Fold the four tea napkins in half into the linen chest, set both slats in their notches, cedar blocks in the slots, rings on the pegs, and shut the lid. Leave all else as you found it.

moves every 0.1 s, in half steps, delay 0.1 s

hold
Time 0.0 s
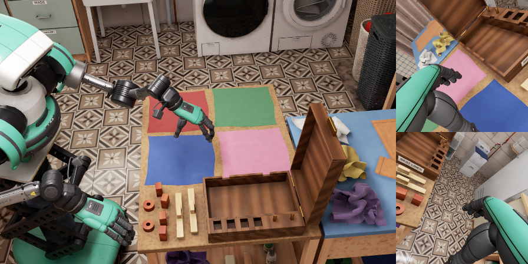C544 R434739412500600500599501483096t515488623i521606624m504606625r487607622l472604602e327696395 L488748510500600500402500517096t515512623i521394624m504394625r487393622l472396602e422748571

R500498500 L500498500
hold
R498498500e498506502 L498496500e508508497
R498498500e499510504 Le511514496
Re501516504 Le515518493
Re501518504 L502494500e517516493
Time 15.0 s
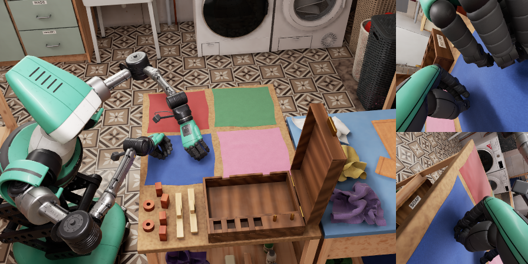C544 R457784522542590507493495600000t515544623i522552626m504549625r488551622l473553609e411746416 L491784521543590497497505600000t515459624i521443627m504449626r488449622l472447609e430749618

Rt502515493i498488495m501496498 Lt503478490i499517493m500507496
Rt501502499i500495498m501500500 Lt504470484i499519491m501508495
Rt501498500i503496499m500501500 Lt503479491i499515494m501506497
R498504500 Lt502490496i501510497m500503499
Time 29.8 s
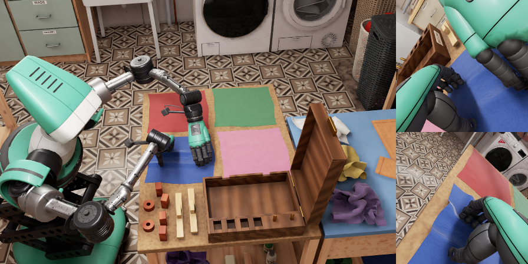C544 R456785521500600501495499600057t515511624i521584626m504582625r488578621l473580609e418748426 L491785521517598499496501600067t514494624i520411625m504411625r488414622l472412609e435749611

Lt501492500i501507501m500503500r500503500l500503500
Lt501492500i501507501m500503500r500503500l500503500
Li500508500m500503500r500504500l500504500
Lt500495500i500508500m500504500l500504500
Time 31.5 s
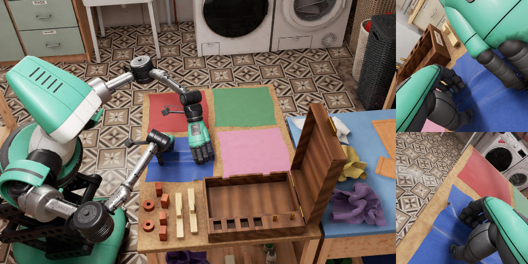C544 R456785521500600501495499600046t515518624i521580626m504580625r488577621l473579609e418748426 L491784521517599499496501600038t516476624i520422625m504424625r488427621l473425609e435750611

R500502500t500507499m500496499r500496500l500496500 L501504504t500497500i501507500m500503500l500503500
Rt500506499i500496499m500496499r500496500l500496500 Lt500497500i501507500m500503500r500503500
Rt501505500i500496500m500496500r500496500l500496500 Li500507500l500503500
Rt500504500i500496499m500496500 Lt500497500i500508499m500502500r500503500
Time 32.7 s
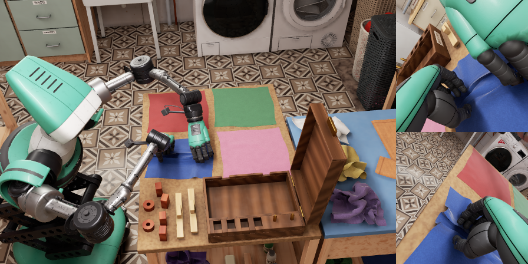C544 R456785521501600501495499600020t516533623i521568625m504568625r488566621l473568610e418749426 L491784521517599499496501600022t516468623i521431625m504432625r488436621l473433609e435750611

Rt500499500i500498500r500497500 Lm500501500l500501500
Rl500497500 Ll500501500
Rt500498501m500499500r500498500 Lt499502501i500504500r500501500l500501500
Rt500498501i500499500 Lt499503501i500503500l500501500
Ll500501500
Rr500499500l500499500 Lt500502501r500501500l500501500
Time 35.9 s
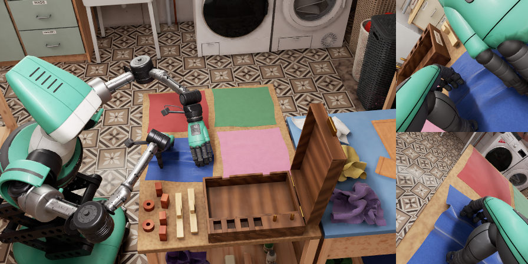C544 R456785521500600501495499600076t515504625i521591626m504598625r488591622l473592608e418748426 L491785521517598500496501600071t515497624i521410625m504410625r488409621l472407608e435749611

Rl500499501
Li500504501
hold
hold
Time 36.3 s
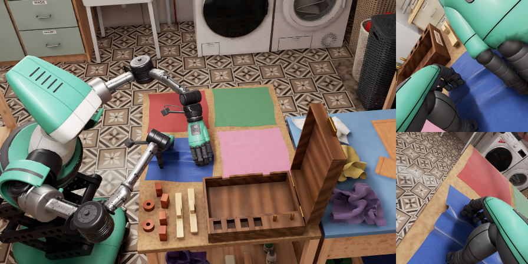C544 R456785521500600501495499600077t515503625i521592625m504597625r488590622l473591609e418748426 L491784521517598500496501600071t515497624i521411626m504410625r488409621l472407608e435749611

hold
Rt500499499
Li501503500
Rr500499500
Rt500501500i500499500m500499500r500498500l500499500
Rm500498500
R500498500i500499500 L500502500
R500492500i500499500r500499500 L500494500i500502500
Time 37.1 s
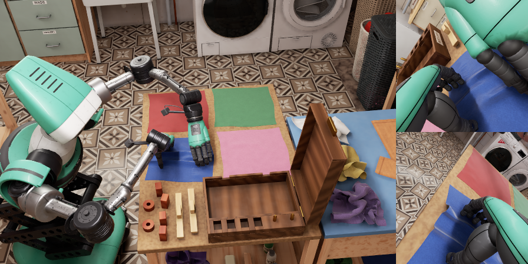C544 R456785521500600501495499600077t515503624i521592625m504597625r488589622l473590609e418749426 L491784521517598500496501600071t515497624i521411626m504410625r488409621l472407608e435749611

R500484500 L500486500e498484498
R500478500t500496500i500503500m500499500r500506500l500503499 L500480500i500501500e499482496
R498476500t500494500i500505500m500501500r500508500l500505499 L498478500i500498500e501490496
R498478500i500504500m500501500 L498480500
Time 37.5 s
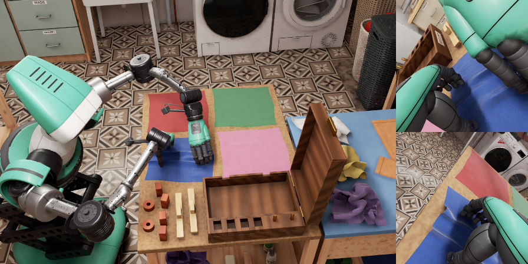C544 R456782521500600501495499600078t515501624i521593625m504595625r488592622l473592608e418747426 L491782522517598500496500600070t515497624i521412626m504410625r488409621l472407608e435747611

R500480502l500504499 L500480500i500498500
L500486500
hold
hold
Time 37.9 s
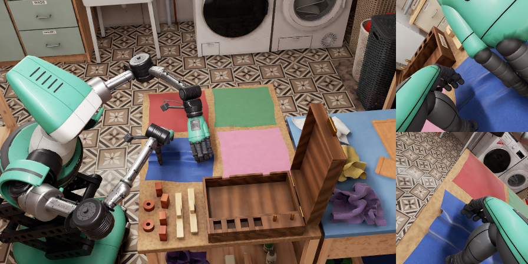C544 R456779522500600501495499600083t515497624i521596625m504596625r488596622l473596606e418746427 L491779522517598500496500600071t515497624i521410626m504410625r488409621l472407608e435746611

Rt500502500i500499500m500499500l500497501 Lm500501500r500501500l500501500
Rt500507500i500493500m500494500r500494500l500486503 Lt500494500i500505500m500506500r500506500l500506501
Rt500512500i500488500m500488500r500488500l500481503 Lt500488500i500511500m500512500r500512500l500511501
Rt500513500i500488500m500488500r500488500l500484501 Lt500488500i500511500m500512500r500512500l500514501
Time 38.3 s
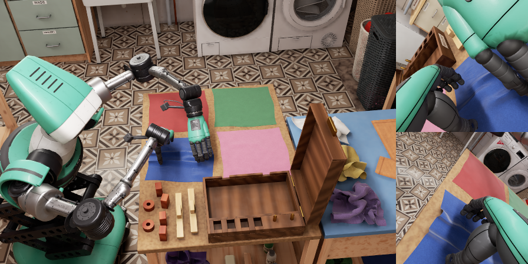C544 R456779522500600501495499600075t515502624i521591625m504592625r488592622l472587609e418746427 L491779522517598500496500600065t515493624i521413626m504414625r488413621l473412609e435746610

Rt500512500i500488500m500488500r500488500l500487500 Lt500489500i500511500m500512500r500512500l500512500
Rt500511500i500488500m500488500r500488500l500495500 Lt500490500i500512500m500512500r500512500l500511500
Rt500510500i500488500m500488500r500488500l500495500 Lt500491500i500506500m500505500r500505500l500504500
Rt500510500i500495500m500489500r500493500 Lt500497500i500506500m500505500r500505500l500504500
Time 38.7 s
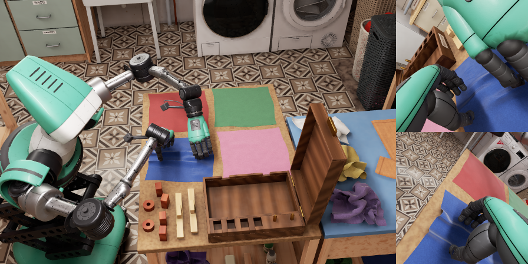C544 R456779522500600501495499600043t515517624i521575625m504576625r488576622l472572609e418746427 L491779522517598500496500600035t515479625i521429626m504430625r488429622l473428609e435746610

Rt500508500i500495500m500495500r500495500 L500500500t500497500m500502500l500502500
Rt500503500m500497500r500496500 Lt500497499i500503499m500501500
Ri500499500r500497500 Lt501487497i499507498m500503499
Rt501506498i500496499m500497499 Lt500498500i500502500m500501500
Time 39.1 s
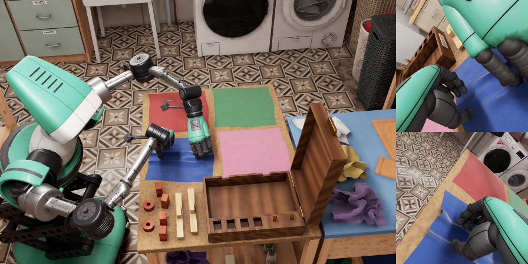C544 R456779522500600501495499600028t515525624i521568625m504568625r488568622l472570609e418746427 L491779522517598500496500600023t516472624i521434625m504433625r488432622l473430609e435747610

Rt500501500i500499500m500499500 Lt500494499i500503500m500502500
Rt500504500i500497500m500499500 Lt499505502i500496501m500499501
Rt501508498i500496499m500498499 Lt499504501m500499500
Rt500499500i500501500m500501500
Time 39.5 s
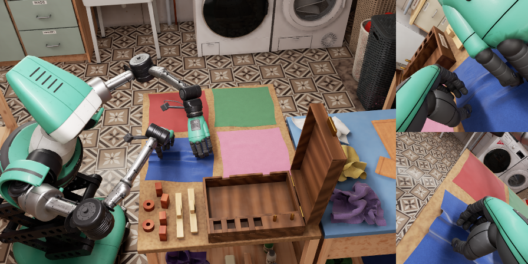C544 R456779522500600501495499600020t515531623i521565625m504566625r488568622l472570609e418746427 L491779522517598500496500600023t515472624i521433625m504433625r488432622l473430609e435747610

Li500499500
hold
hold
hold
hold
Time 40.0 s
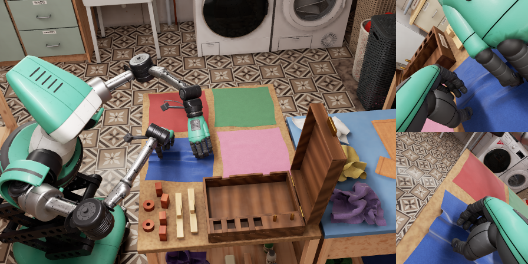C544 R456779522500600501495499600025t515527624i521567625m504567625r488568622l472570609e418746427 L491779522517598500496500600026t515474624i521433625m504433625r488432622l473430609e435747610

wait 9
R500502498t500502500i500497500m500497500r500497500l500497500 L500502498t500501500i500499500m500499500r500499500l500499500
R500506500t500503500i500498500m500499500 L500506498
R500512500t501513497i500493498m500497499 L500510498
R498514500t500501500i500499500m499500500 L500512498
R500514500t501508498i500495499m500497499 L500514498
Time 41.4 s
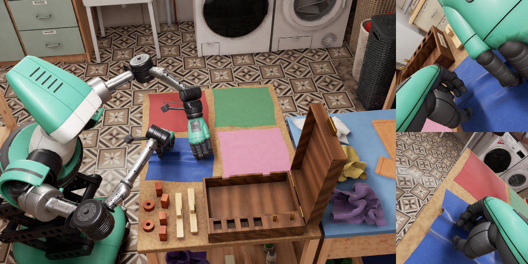C544 R456781521500600501495499600014t515535623i521562624m504565625r488565622l472567609e418747426 L491781521517598500496500600027t515474624i521432625m504432625r488431622l473429609e435747610

R500514500t500494502i500502501m500500501 L500514498
R500514500t500502500i500499500m500499500 L500512498
R498514500t499494502i500503501m500501501 L500512498
R500512500 L498510498
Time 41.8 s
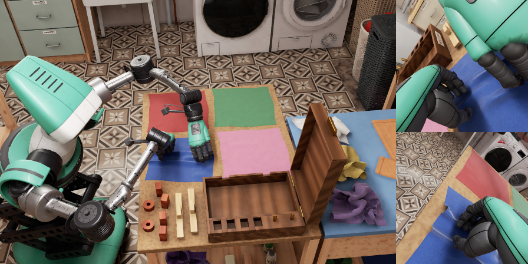C544 R456784522500600501495499600015t515533623i521562625m504564625r488565622l472567609e418748426 L491783521517598500496500600027t515474624i521432625m504432625r488431622l473429609e435748610

R500510500 L498508500
hold
Rt500498500 L500504500
hold
Li501500500
Rt500502500i500498500m500497500r500497500l500497500 Lt500497500i501502500m500502500r500503500l500503500
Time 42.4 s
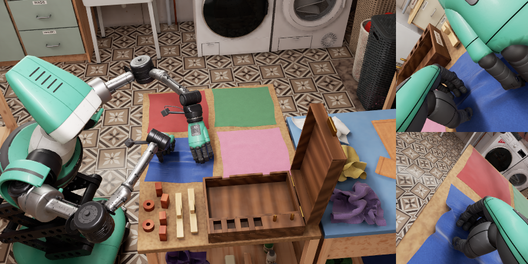C544 R456785522500600501495499600019t515530624i521564625m504565625r488565622l472567609e418749426 L491784520518598500496501600027t515474624i521432625m504432625r488431622l473429609e435749611

Rt500504500i500495500m500495500r500495500l500495500 Lt500494500i500504500m500505500r500505500l500505500
Rm500495500r500495500 Lr500505500l500505500
Rt500505500i500494500m500494500r500495500l501495500 Lt500495500i500505500m500505500r500505500l500505500
R500504500t500505500i500494500m500494500r500495500l501495500 Lt500495500i500505500m500505500r500505500l500505500
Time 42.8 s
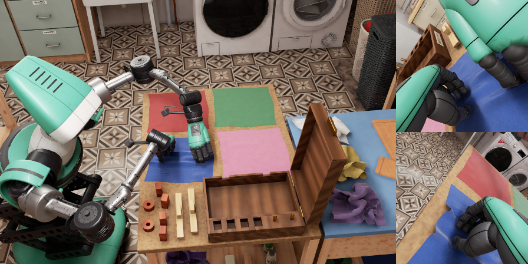C544 R456785521500600501495499600012t515532625i521559626m504559626r488559622l472561609e418749426 L491784520518598500496501600018t515468624i521434626m504437625r488437622l472435609e435749610

Rt500506500i500494500m500494500r500495500l500495500 Lt500496500i500506500m500505500r500505500l500505500
Rt501501500i500494500m500494500r500495500l500495500 Lt500495500i500507499m500505500r500505500l500506500
Ri500494499m500494499r500495500l500495500 Lt500495500i500508499m500505500r500505500l500506500
Ri500493498m500494499r500495500l500495500 Lt500495500i501509499m500505500r500505500l500506500
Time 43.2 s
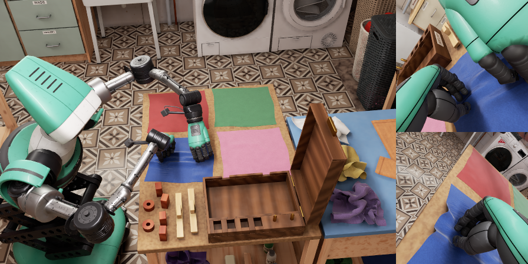C544 R456785521501600501495499600005t514532625i521553626m504552626r488553622l472555609e418749426 L491784520518598500496501600007t515463625i520437626m504443625r488443622l472442609e435749610

Rt501509498i500496499m500498499r500494500l500494500 Lt500495500m500505500r500505500l500506500
Rt502522493i499491497m501497498 Lt500495500i500509499m500505500r500505500l500506500
Rt504533486i498485493m501494496 Lt500493500i500509499m500506500r500505500l500505500
Rt505535484i498483492m501492496 Li500509499m500506499r500505500
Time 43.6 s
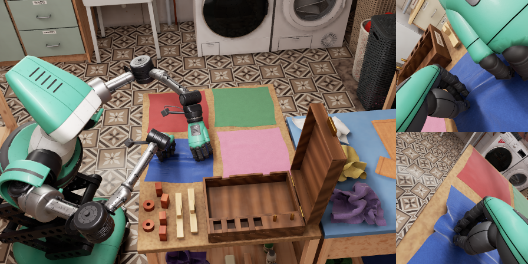C544 R456785521501600501495499600000t515535625i523550625m504550625r488547622l472549609e418749426 L491784520518598500496501600001t514460626i521442627m504447627r488450622l472450610e435749611

Lt501495499i500510498m500506499
Rt505529486i495487494 Lt501486496i499509497m500505497
Ri496485493 Lt502473490i498514494m501508495
Lt504461483i498519491m501511494
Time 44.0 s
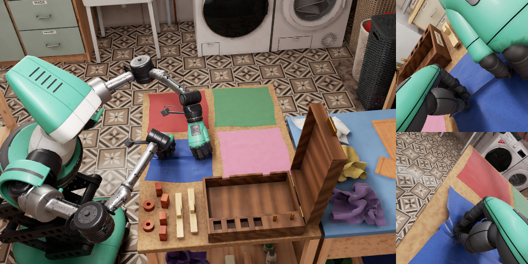C544 R456785522500600501495499600000t513541623i520550625m505551625r488547622l472549609e418749426 L491784520518598500496501600000t515460626i522445627m504450626r488453622l472451610e435749611

Rt507529486i499483492m500490495 Lt504462481i498522490m501510495
hold
Ri498483492
hold
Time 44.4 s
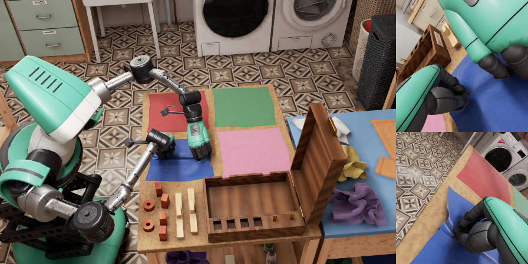C544 R456785522501600501495499600000t513541623i521549625m505551625r488547622l472549609e418749426 L491784520518598500496501600000t516454625i521443627m505455624r488453622l472451610e435749611

hold
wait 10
R502498498 L500500500
R502492498 L500494500
R500484500e498486502 L502486500
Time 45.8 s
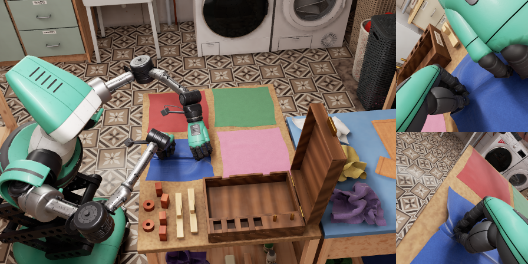C544 R456784521500600501495499600000t513541623i521549625m505551626r488547622l472549609e418749426 L491784521517598500496501600000t516454625i521442627m505457623r488453622l472451610e435749611

R498476500m500489495 L500478500t502473488i499520493m500502499
R498474500 L498472500t501481493i499516495m500499500
R498476500t506530485 L500474500t500484494i498515495
R500476500 L500476500
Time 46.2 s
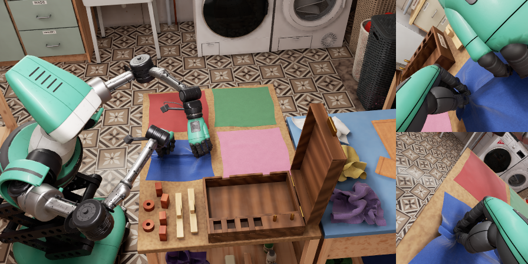C544 R456780521501600501495499600000t512541623i521549625m504551626r488547622l472549609e418747426 L491779521517598500496501600000t516453625i524442628m505456623r488453622l472451610e435747610

R500476500 L500478498
R500478500 L500480498
R498482500i498482491 L500484500
L500490502
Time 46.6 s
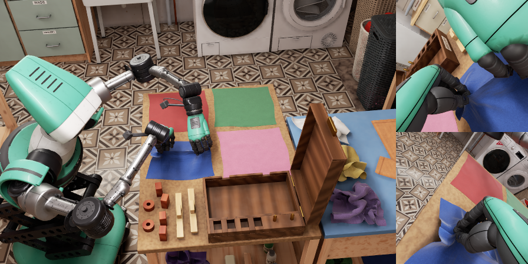C544 R456775521500600501495499600000t512541623i521549625m503551626r488547622l472549609e418745427 L491774520517598500496500600000t516452625i523442628m505455623r488453622l472451610e436745609

Le496492503
R500500500
hold
hold
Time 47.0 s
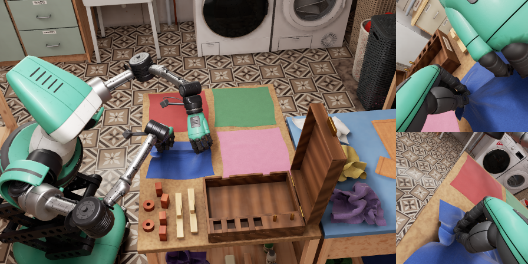C544 R456774521500600501495499600000t512541623i521549625m503551626r488547622l472549609e418745427 L491774521517598500496500600000t516452625i523442628m505455623r488453622l472451610e435744609

hold
hold
R500490500 L500490500
R500480500e498488502 L500480500
R498472500e499482506 L498470498
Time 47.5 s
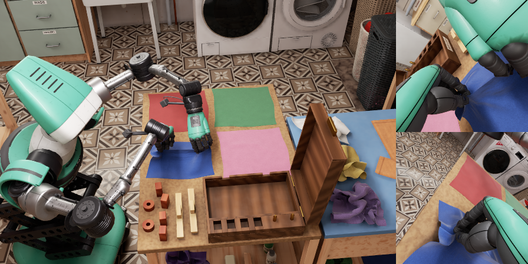C544 R456773521500600501495499600000t512541623i521549625m503551626r488547622l472549609e418744427 L492773521517598500496500600000t516452625i523442628m505455623r488453622l472451610e435744609

R498468500e499484506 L498468498
R498462500e499482508 L500464500
R500460498e499482508 L500462500
R500460498e499484508 L500458500
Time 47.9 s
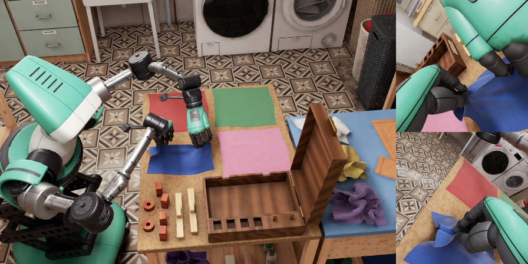C544 R456765521500600501495499600000t512541623i521549625m503551626r488547622l472549609e418740429 L491765520517598500496500600000t516452625i523442628m505455623r488453622l472451610e436741607

R498460498e499484508 L500458500
R498458500e497480509 L500456498
R498460500 L500462500
R500460500 L500460500
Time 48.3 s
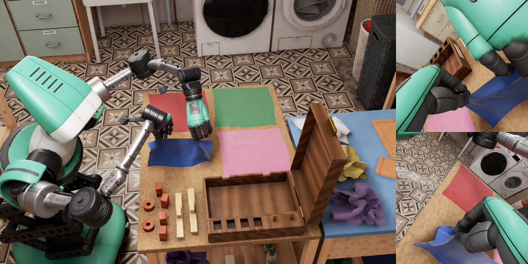C544 R456756521500600501495499600000t512541623i521549625m503551626r488547622l472549609e417736431 L492756520517598500496500600000t516453625i523442628m505455623r488453622l472451610e436737605

R498466498 L500466500
R498470498 L500470500
R498476500 L500476500
R498486500 L500486500
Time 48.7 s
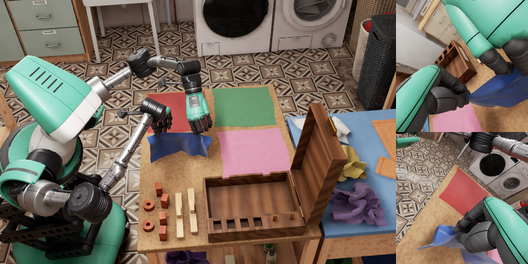C544 R456750521500600501495499600000t512541623i521549625m503551626r488547622l472549609e417734433 L492750520517598500496500600000t516453625i523442628m505455623r488453622l472451610e436735603

hold
hold
hold
hold
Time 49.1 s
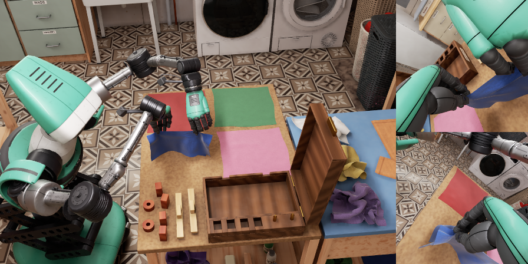C544 R456750521500600501495499600000t512541623i521549625m503551626r488547622l472549609e417734433 L492749520517598500496500600000t516453625i523442628m505455623r488453622l472451610e436735602

hold
hold
hold
hold
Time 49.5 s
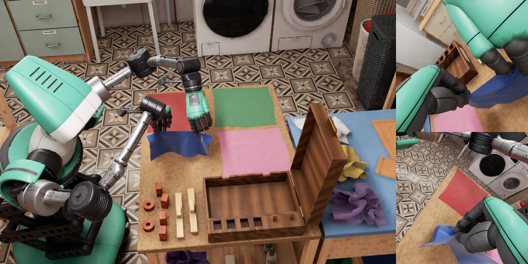C544 R456750521500600501495499600000t512541623i521549625m503551626r488547622l472549609e417733433 L492749520517598500496500600000t516453625i523442628m505455623r488453622l472451610e436735602

hold
B502499500
B506498500
B512497500
